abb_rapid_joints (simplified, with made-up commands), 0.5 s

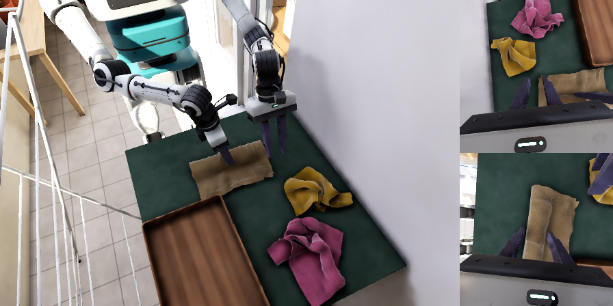R joints 59 -13 -42 47 38 -90 -49, 558 89 46, 4 24 -97, 100 -2 4, 62. L joints 49 17 -28 80 26 -94 23, 649 215 106, 42 -1 -91, 0 -100 1, 33. Torso joints 377. Base. Camera 1050 -75 784, -54 19 -82, 38 92 -3
T_ROB_R: MoveAbsJ [58.6,-13.2,-41.7,47.4,38.3,-89.8,-48.6], v10, fine, tool0;
T_ROB_R: g_MoveTo 62.0;
T_ROB_L: MoveAbsJ [49.1,17.4,-27.9,79.5,26.2,-93.7,22.7], v10, fine, tool0;
T_ROB_L: g_MoveTo 33.2;
Set_torso [377.1];
Set_base [0.0,0.0,0.0];

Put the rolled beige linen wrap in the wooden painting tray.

T_ROB_R: MoveAbsJ [57.7,-13.6,-42.6,45.6,37.3,-87.5,-49.2], v40, fine, tool0;
T_ROB_R: g_MoveTo 74.3;
Set_base [-0.1,0.0,0.0];
